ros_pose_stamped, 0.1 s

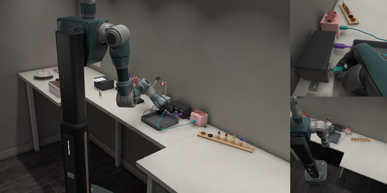R 463 -288 37, 50 -32 -81, -50 -86 3, 0, tips 8 50 118, 14 69 128, 6 45 63, -10 43 56, -22 42 51. Base. Camera -1115 -942 823, 82 43 -38, 48 -88 4
pose: {position: {x: 0.4632, y: -0.2877, z: 0.0368}, orientation: {x: 0.919, y: -0.243, z: 0.296, w: 0.097}}
gripper: {position: 0.0000}
thumb: {thumb_x: 0.0082, thumb_y: 0.0496, thumb_z: 0.1182}
index: {index_x: 0.0141, index_y: 0.0686, index_z: 0.1276}
middle: {middle_x: 0.0062, middle_y: 0.0446, middle_z: 0.0628}
ring: {ring_x: -0.0104, ring_y: 0.0428, ring_z: 0.0559}
little: {little_x: -0.0220, little_y: 0.0416, little_z: 0.0505}
base: {forward: 0.0000, left: 0.0000, turn_left: 0.000}

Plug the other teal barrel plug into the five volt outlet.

pose: {position: {x: 0.4800, y: -0.2858, z: 0.0324}, orientation: {x: 0.920, y: -0.232, z: 0.305, w: 0.085}}
gripper: {position: 0.0002}
thumb: {thumb_x: 0.0180, thumb_y: 0.0619, thumb_z: 0.1131}
index: {index_x: 0.0221, index_y: 0.0278, index_z: 0.1105}
middle: {middle_x: 0.0061, middle_y: 0.0454, middle_z: 0.0636}
ring: {ring_x: -0.0107, ring_y: 0.0430, ring_z: 0.0563}
little: {little_x: -0.0216, little_y: 0.0416, little_z: 0.0505}
